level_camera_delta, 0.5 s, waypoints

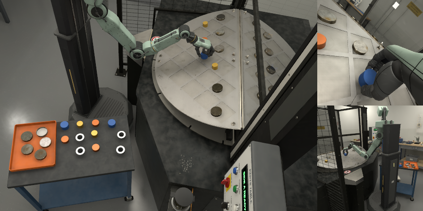R 445 1314 1399, 25 97 -4, 97 -24 1, 41, tips 20 25 149, 31 84 150, 8 85 149, -13 51 67. Base. Camera 2292, 8 81 58, 100 -9 0

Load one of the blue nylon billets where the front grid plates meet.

R491518500500500499485t504538488i498480495m499483494r500500500 B500500500
